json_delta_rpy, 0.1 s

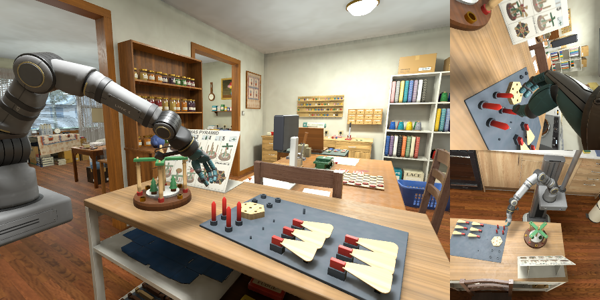R 413 -445 983, 4 -42 -91, 100 9 0, 26, tips 13 20 105, 20 58 105, 6 59 105. Base. Camera -148 -849 1190, 84 52 -16, 53 -85 0

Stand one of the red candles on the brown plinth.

{"arm": {"position": {"x": -4.7, "y": -17.0, "z": -6.1}, "rotation": {"roll": -1.1, "pitch": -0.2, "yaw": 0.5}, "grip": 0.33}}
